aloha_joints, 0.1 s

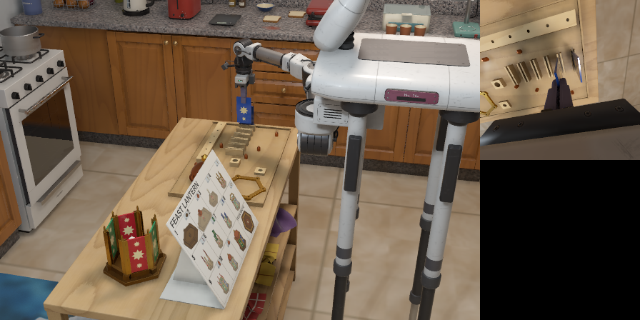R joints 87 101 -93 62 -79 92 -26, 603 -540 174, 1 -1 -100, 0 -100 1, 3. Torso joints 669. Base. Camera 53 1685 1181, 22 -84 -49, -97 -24 -2
[1.523, 1.761, -1.623, 1.078, -1.383, 1.605, -0.447, 0.02, 0.669, 0.000, 0.000, 0.000]

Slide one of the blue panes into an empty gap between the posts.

[1.549, 1.818, -1.585, 1.205, -1.340, 1.641, -0.326, 0.00, 0.668, 0.000, 0.000, 0.000]
